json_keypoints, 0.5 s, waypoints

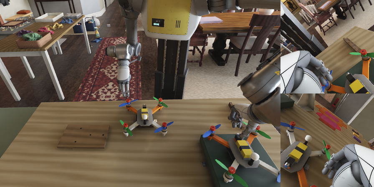R 330 -157 962, 1 1 -100, 96 29 1, 33, tips 15 26 134, 25 75 135, 7 75 135, -11 43 71. L 497 394 1037, 0 0 -100, 94 33 0, 33, tips 15 -26 134, 25 -75 135, 7 -75 135, -11 -43 71. Base. Camera 1029 220 1532, -74 -31 -59, -37 93 -3
{"right": {"points": [328.8, -158.7, 1082.4, 304.5, -164.9, 962.1, 355.1, -149.5, 962.7], "thumb": [14.6, 26.2, 133.8], "index": [25.3, 75.4, 135.2], "middle": [6.9, 75.1, 135.1], "ring": [-11.1, 43.1, 71.2]}, "left": {"points": [497.5, 393.8, 1156.8, 522.0, 402.8, 1036.7, 471.9, 385.0, 1036.9], "thumb": [14.5, -26.0, 133.8], "index": [25.2, -75.3, 135.3], "middle": [7.1, -75.4, 135.2], "ring": [-10.7, -43.3, 71.2]}, "base": [0.0, 0.0, 0.000]}

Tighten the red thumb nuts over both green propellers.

{"right": {"points": [326.5, -158.3, 1083.0, 302.4, -164.7, 962.7, 352.8, -148.7, 963.3], "thumb": [14.5, 26.9, 133.9], "index": [25.2, 75.3, 135.1], "middle": [6.9, 75.2, 134.8], "ring": [-11.1, 43.0, 71.2]}, "left": {"points": [494.8, 393.9, 1158.1, 519.3, 402.9, 1038.0, 469.3, 385.1, 1038.2], "thumb": [14.6, -25.6, 133.6], "index": [26.2, -75.3, 135.3], "ring": [-10.7, -43.7, 70.5]}, "base": [27.4, 0.1, 0.000]}
